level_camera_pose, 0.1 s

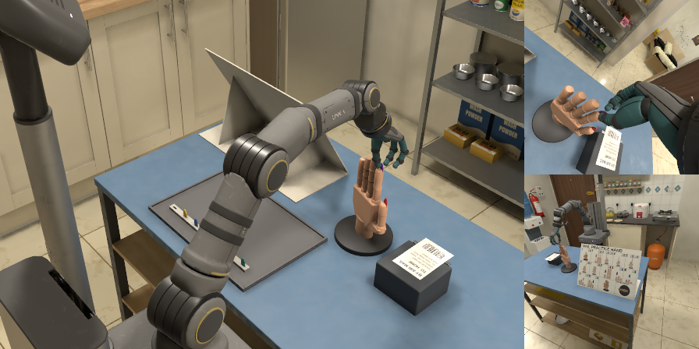R 256 870 1212, -8 100 -5, 88 9 47, 15, tips 18 32 104, 17 52 104, 4 68 106. Base. Camera 1111, 0 59 80, 100 0 0
R564718553492600495588509547015t500500500i500500500m500500500 B500500500

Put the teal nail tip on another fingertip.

R564718553492600495588509547019t499499500i500504502
